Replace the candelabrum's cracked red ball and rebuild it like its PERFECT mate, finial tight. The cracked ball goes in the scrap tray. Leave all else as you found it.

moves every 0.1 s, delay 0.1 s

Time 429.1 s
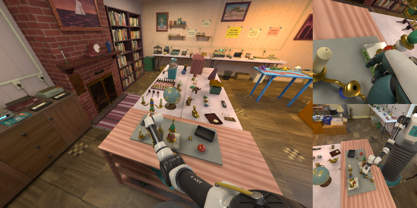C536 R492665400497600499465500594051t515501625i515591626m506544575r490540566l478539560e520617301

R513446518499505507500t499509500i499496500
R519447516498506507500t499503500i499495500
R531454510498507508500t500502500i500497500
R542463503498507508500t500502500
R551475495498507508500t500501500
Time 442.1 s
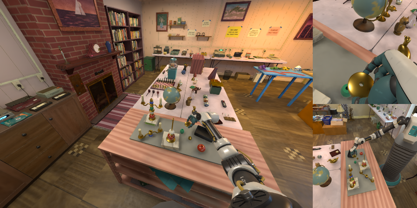C536 R570660401459591503507500600030t516514625i516574626m506545563r490543556l478542551e581611295

R495526502
R494519499
R496509498
hold
hold
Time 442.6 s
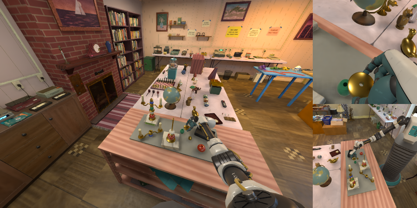C536 R570672403459591503508500600030t516514625i516574626m506545563r490543556l478542551e574613299

hold
hold
hold
R500496498
hold
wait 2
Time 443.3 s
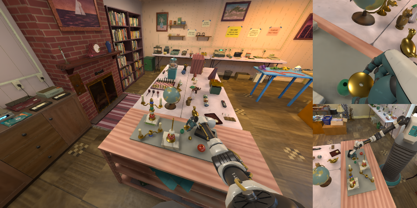C536 R570672403459591504508500600030t516514625i516574626m506545563r490543556l478542551e574613299

R488500499
R478504500
R475507500
R482509500t502514498i501486497
R491508499t500505500i500495500
R497506498t500499500i500501500
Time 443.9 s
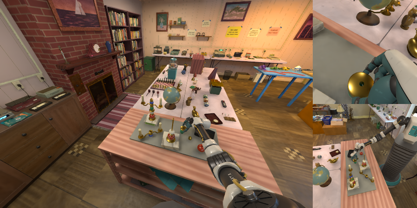C536 R562676404459591503508500600030t516514625i516574626m506545563r490543556l478542551e568615299

Rt500497500i501503500
R499498498500500500500t500495500i500505500
R499498498t500488499i500515499m500499505r500498504l501498502
Rt499492500i499512500m500498507r500499504l500499503
Rt500497500i500507500m500498508r500498507l501498506
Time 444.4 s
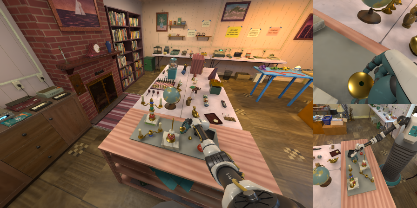C536 R562677404460591503508500600044t516505624i516585626m506544565r490542558l478541552e568615300

Rt500501500i500501500m500500506l500499503
R500496498m500501504r500500504l501498503
R502489496r500500502l500499503
R503481493t500505500i500496500m500500502r500500503l500500503
R497477487500498500500
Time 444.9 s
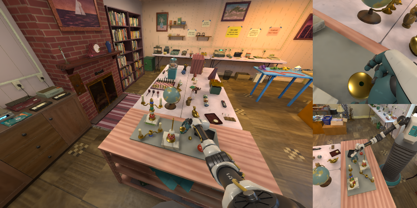C536 R562676403459591503508500600046t515505624i516589626m506543573r490541564l479539557e569615299

R487476480500497500500t500503500i500498500r500500501
R476475473500496500500t500509500i500492500m500500498r500500498l501500499
R469473468500495500500t500503500i500497500m500500499r499500500l501500500
R467473467500495500500t500509500i500491500m500500498r500500498l500500499
R468475468500495501500t499496500i499503500m500500501r500500501l500500501
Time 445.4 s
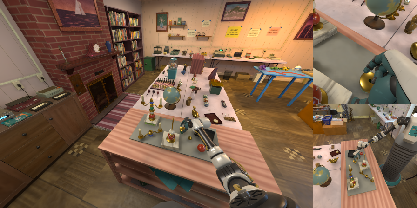C536 R554665393460592502503500600034t515513624i516581626m506543573r490540565l479539559e578619287

R473479474500496501500
R480484481499497501500t500494500
R489490489499498500500
hold
R499499499
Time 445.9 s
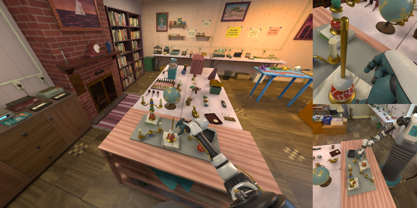C536 R543656382459591499498500600039t515510624i515584626m506543574r490540566l479539559e582621280

hold
hold
hold
hold
R498499500
hold
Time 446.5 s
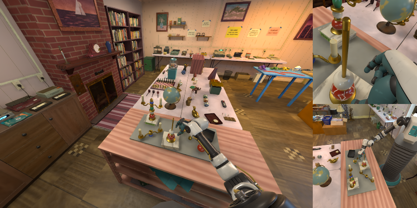C536 R543656382459591499497500600039t515509624i515584626m506543574r490540566l479539559e582621280

hold
hold
R485501499
R472504499t500507500i500495500
R470504499t500513500i500489500
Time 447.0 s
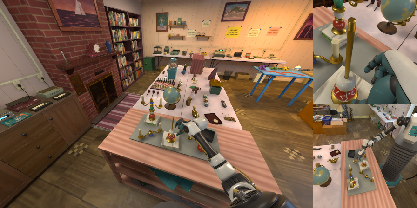C536 R537657382459591499497500600038t515510625i515583626m506543574r490540566l479539559e575624280

R481502499i500489500
R492500499t500511500i500487500
R498499499t500497500i501486500
Rt500500499i500496499
Rt500507498i501493497m500500499r500500499l500500499
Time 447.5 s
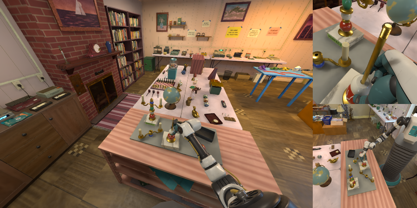C536 R533658382459591499497500600024t515517625i515570627m507543574r490540566l479539559e571627281

Rt501518497i502489496m500500497r500500497l500500497
Rt501520496i502485496l501500497
Rm500500497r500500497
Ri502483496m500500497r500500497l501501498
Rm500500497l501501498
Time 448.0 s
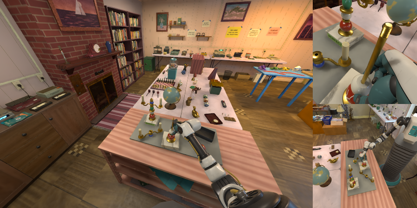C536 R533658382459591499497500600022t515520624i515571625m507543570r490540562l479540556e571627280

Rm500500497r500500497l500500498
Rm500500497r500500497l500500498
hold
R499496499m500500497r500501497l500501498
R499483499
R499468499
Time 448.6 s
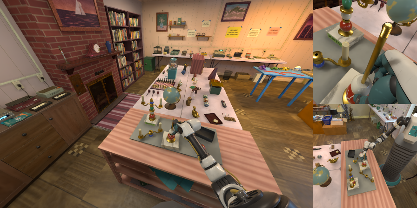C536 R533658382459591499497500600022t515520624i514570625m507543566r490540558l479540553e571627280

R499451500m500501498r500501499l500501499
R500442499
R499436499
R499436499m500501499r499501499
R499437499
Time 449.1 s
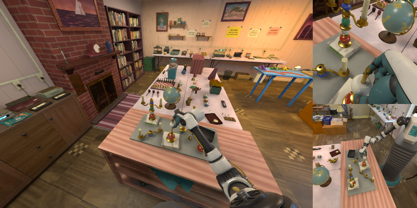C536 R533636382460591499497500600022t515520624i514570625m507544563r490542556l478542551e577621286

R500443499
R503456499
R507474498
R515499495500501500500
R522519493500502500500
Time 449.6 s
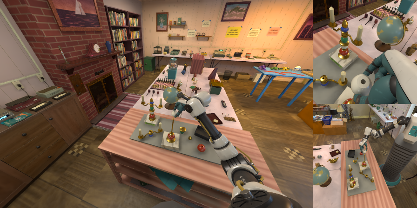C536 R535612382460591499497500600023t515520624i514570625m507545562r490542556l478542551e583611295

R527537492500502500500
R528546493500503501500
R526552493500503500500
R523553494501503500500
R521555494501503500500
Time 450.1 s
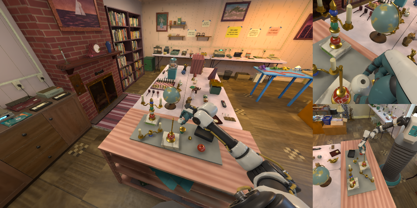C536 R548633379459591500502500600023t515520624i514570625m507545562r490542556l478542551e600605280

R519555494500503500500
R520556495
R519555495500502500500
R519555495500503500500
R516553495
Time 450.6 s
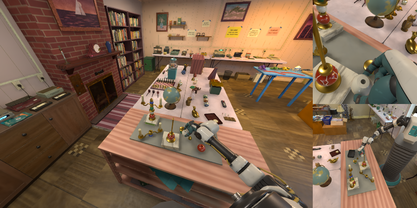C536 R559662376459591502506500600023t515520624i514570625m507545562r490542556l478542551e596614271

R510547497501502499500
R504540498
R501529499
R500519499
R500507500
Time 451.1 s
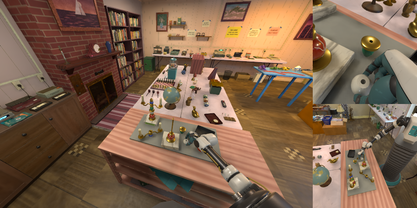C536 R563682375459591503508500600023t515520624i514570625m507545562r490542556l478542551e588621270

hold
R499498500
hold
hold
R499498499499501500500t501509499i502491499
Rt500499500i500499500
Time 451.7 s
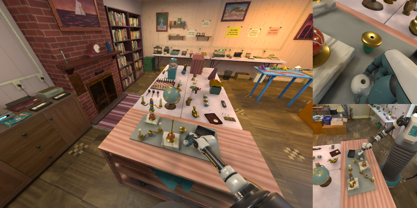C536 R563685376460591504508500600023t515520624i514571625m507545562r490542556l478542551e586622271

R499498499500500500500t500498500i500502500
R499498499501498500500t500496500i499504500
Rt500491500i500512500m500499503r500499502l500499501
R500497499500500500500t500490500i500511500m500499506r501497503l500500503
R502490499t501495500r500498506l500499504
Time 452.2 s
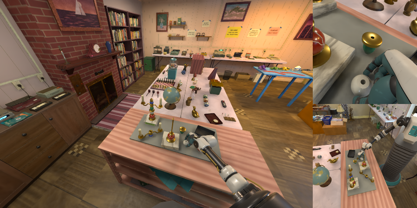C536 R563685375459591503507500600034t514513624i514579626m507544564r490542557l478541552e586622271

R504480500t501503500i501498500m500500506
R499475502500499500500m500500506r500500503l501498504
R490473504500498500500t500504500r500500502
R477473507500497500500m500500503r500500502l501499503
R466473510500495500500r500500502
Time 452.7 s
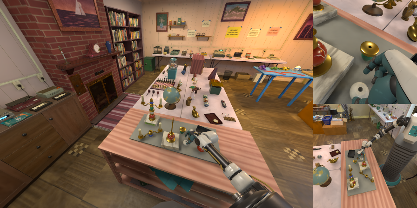C536 R562675377459591503506500600033t515514624i515580626m507544573r490540563l479539557e590619271

R461473512500495500500r500500502l500500502
R461473512500495500500r500500502
R468477510500496500500
R477484506500496500500
R488490503
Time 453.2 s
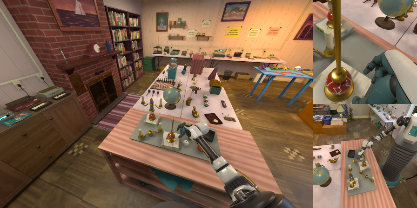C536 R544663382459591499498500600032t515514624i515579626m507544574r490540566l478539560e580623278

R495495501
hold
hold
hold
R484502498
R471504497t500506500i500494500
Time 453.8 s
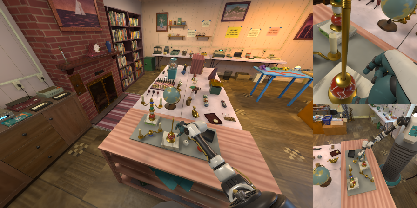C536 R543662383459591499497500600032t515514624i515579626m507544574r490540566l478539560e579623279

R470504497t500512500i500488500
R482502498i500487499
R492500499t500511500i500486500
Rt500510500i500494500
Rt501504499i501495499l501500499
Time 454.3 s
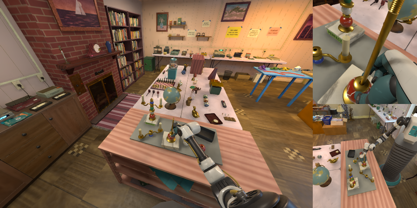C536 R533664382459591499497500600016t515524625i515568626m507544574r490540566l478539560e570628279

R499499499t501510497i502489496m500500497r500500498l501500497
Rt502515495i503482494r500500497
Rt501516495i502484494m500500497
Rt501519495i502482495m500500497r500500497l501500497
Rm500500497r500500497
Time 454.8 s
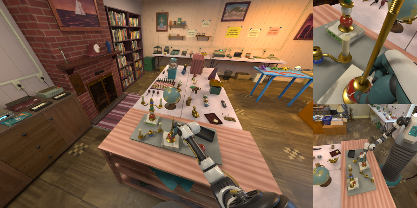C536 R533664382459591499497500600015t515525624i516566625m507544571r490540563l479539557e569628279

Rm500500497
Rm500500497r500500497l500500498
hold
R499491499m500500497r500501497l500500498
R499478499
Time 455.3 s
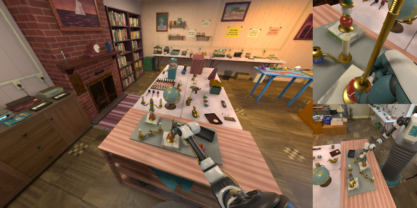C536 R533664382459591499497500600015t515525624i515566626m507544566r490539559l479539553e569628279

R499461500i503482494m500500497l500501499
R500447500
R500439499m500501499r500501499l500501499
R499437499
R499438499
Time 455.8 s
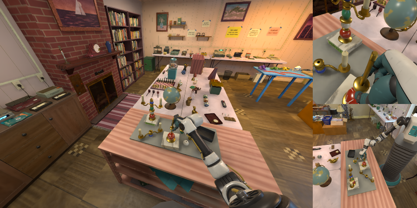C536 R533645382459591499497499600015t514525624i515566626m507544563r490540557l479540552e575623283

R499439499499500500500t502518495r499501499l500501499
R500445499
R502457499
R507477498500500500500r500502500
R513498496500501500500
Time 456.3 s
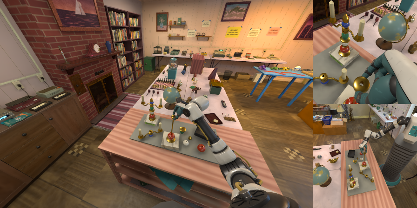C536 R534618382459591499497500600015t515525624i515566625m507545563r490542556l478541551e581614292

R521520494500502500500
R528535493500503500500
R533544492500503500500
R534546492500503500500
R534546492500503500500
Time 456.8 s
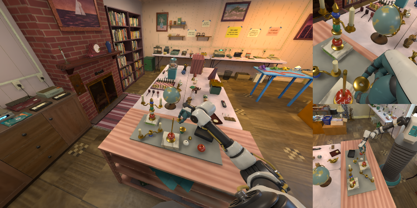C536 R547631379459591500501500600015t515525624i515566625m507545563r490543556l478542551e600604281

R534546493500503500500
R534547493501503500500
R534546493501503500500
R531546493
R524545494500502499500
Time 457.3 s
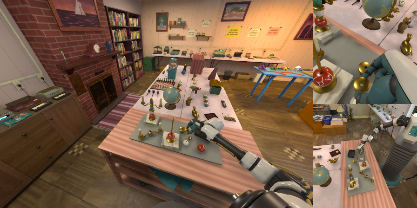C536 R564655376459591503506500600015t515525624i515565625m507545563r490543556l478542551e605603272

R514542496500502499500
R503535498
R497523499
R497510500
hold
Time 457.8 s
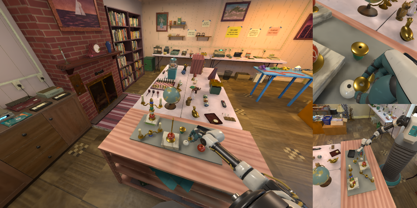C536 R569673374459591503508500600015t515525624i515565625m507545563r490543556l478542551e597613270

hold
R499498499
R497499499
R490502500
R483506501
R483509501
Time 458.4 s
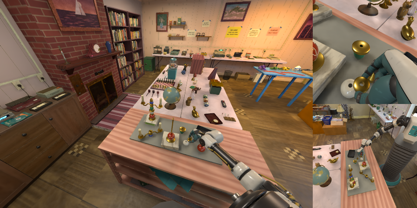C536 R568674375460591503508500600015t515525624i515565625m507545563r490543556l478542551e596614270

R487510500t501514497i502487497
R493509500t500505499i501495499
R498506500t500499500i500501500
R500503499t500497500i500503500
R500500499t500495500i500505500
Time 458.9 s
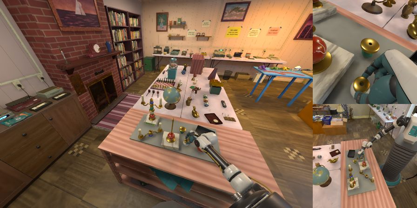C536 R563679375460591503508500600018t514524624i515567626m507545563r490543556l478542551e590620270

R499499499t500489500i500512500m500499505r500498503l500499503
Rt500493500m499499506r500499503
Ri500506500m499500506r500498506l501498506
Rm499500506r500499503l501499503
R500494500m500499505l500500502
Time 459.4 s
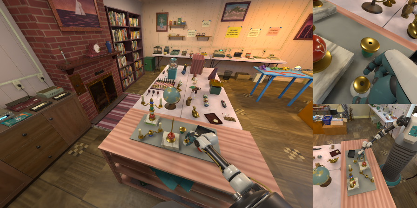C536 R563679375460591503508500600031t514515624i515579626m506544569r490542560l478540554e589620270

R502487500m500499504r500500502l500500502
R497482502500498500500t500490500i500510500
R484483506500497500500t500487500i500513500r500500502
R469485510500495500500r500500502l500500502
R456487514500494500500i500505499
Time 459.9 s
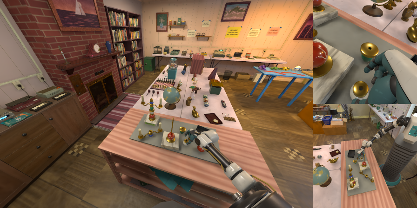C536 R559674377460591502505500600046t514505625i515589626m506543574r490541564l478539558e588620273

R456488514500494500500t501498500r500500502
R462490511500495500500r500499501l501500501
R476493506r500499501
R489496502
hold
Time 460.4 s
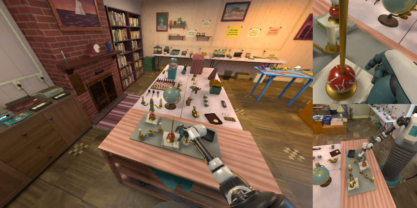C536 R543669382459591499497500600051t515502624i515592625m506543574r490540566l479539560e576625278

R500499499
hold
R497499499
R484501499
R472504499t500506500i500493500
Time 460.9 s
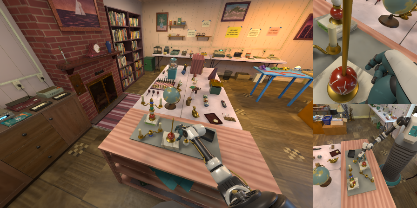C536 R543669382459591499498500600051t515502624i515592625m506543574r490540566l479539560e576625278

R473504499t500512500i500487500
R482502499i500487500
R492500499t500511500i500487500
Rt500505500i500488500
Rt501502500i501497500
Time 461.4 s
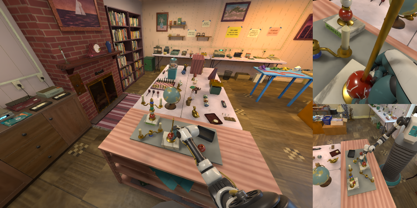C536 R533671382460591499498500600034t515512625i515579625m506543574r490540566l479539560e567629279

Rt501509499i502491499m500500498r500500498l500500498
Rt501517498i502486497m500500497r500500497
Rt501518498i502485497m500500497l501500497
Rt501519497i502482496m500500497r500500497
Rm500500497r500500497l501500497
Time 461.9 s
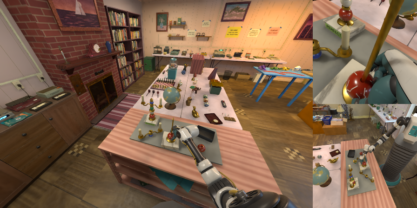C536 R533671382459591499498500600033t515513624i515577625m506543571r490540563l479539557e567629278

Ri501482497m500500497r500500497
Rm500500497r500500497l500500498
Rm500500497r500500497l500500498
R499491499
R499478499m500500497r500501498l500501498
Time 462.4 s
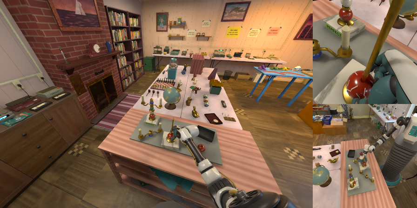C536 R533671382459591499498500600032t515513624i514577625m506543566r491540559l479539553e567629278

R499460500
R500444500
R500437499500499500500m500501499r499501499l500501499
R499435499
R499437499
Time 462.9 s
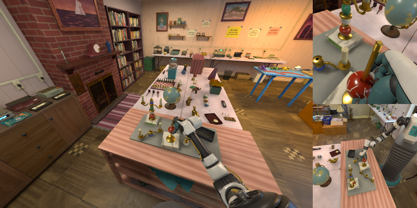C536 R533649382459591499497500600033t514513624i514577625m506544564r490541557l479541552e573625281

R499438499m500501499r500501499l500501499
R500438499
R499438499
R500444500500501500500
R502453500500502500500
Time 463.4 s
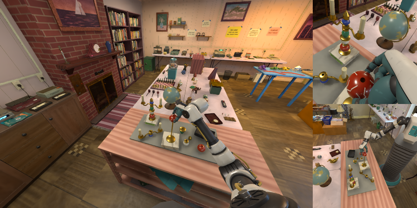C536 R533620382459591499497500600033t515513624i514577625m506545562r490542556l478542551e580616291

R508470500500505500500
R515489501500509500500
R522506503500513500500
R528516504500517500500
R532520505500519500500
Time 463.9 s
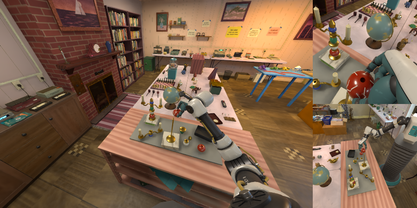C536 R542614384460591506515500599033t515513624i514577625m506545562r490542556l478542551e587610292

R533522505500520500500
R532522505501520500500
R531522505501520500500
R532522505500520499500
R532522505500520499500
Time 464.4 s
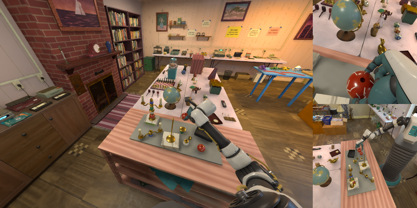C536 R557625387463591518545500589033t515513624i514577625m506545562r490542556l478542551e592610285

R532522505500520500500
R532522505500521500500
R532521506500521500500
R531521505500520499500
R531521505500520499500
